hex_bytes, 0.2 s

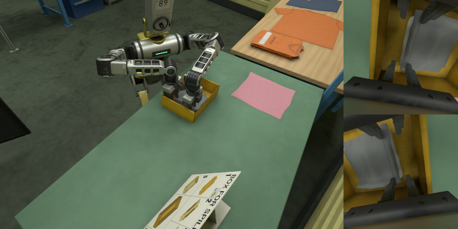R 31 757 772, 14 99 4, -59 11 -80, 28. L 121 757 706, 6 99 9, 59 -11 80, 28. Base. Camera 1622, 1 76 65, 100 -2 0

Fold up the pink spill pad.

8198046CE79F7F37F0B4B8018026BF86D7FF803B60800800800
